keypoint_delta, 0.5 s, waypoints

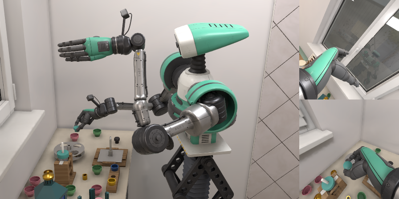R -330 860 1710, -61 75 -24, -39 -1 92, 17, tips 15 24 124, 15 68 125, 6 45 63, -10 42 56, -22 42 51. L -251 343 1303, -83 23 51, 54 11 83, 96, tips 15 12 123, 21 -106 124, 4 -106 125, -13 -107 122, -28 -104 102. Base. Camera 1108, 1 38 92, 100 -3 0

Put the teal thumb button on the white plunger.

R486500448508499491513499460t501511498i501490498r500500500l500500500 L500500500 B500500500
